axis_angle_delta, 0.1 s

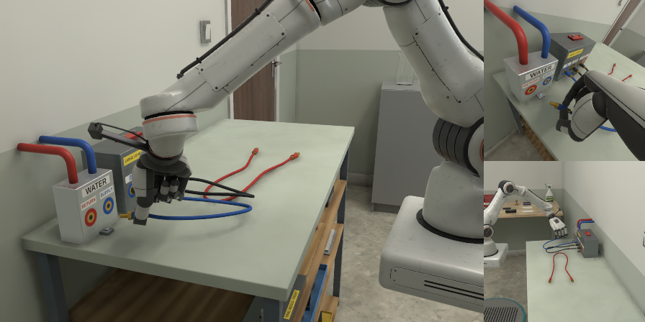R 646 286 48, 22 14 -97, 52 -85 -1, 0, tips 24 51 154, 26 80 156, 9 64 89, -14 60 80, -31 59 73. Base. Camera 82 892 442, 45 -83 -32, -88 -47 -2

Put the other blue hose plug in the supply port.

position: 0.6 -1.2 -0.2; rotation: -0.09 0.01 -1.00 9.0; thumb: 0.4 2.8 -1.7; index: 0.6 -2.7 -1.8; middle: 0.0 0.0 0.0; ring: 0.0 0.0 0.0; little: 0.1 0.0 0.0
base: 0.0 0.0 0.0
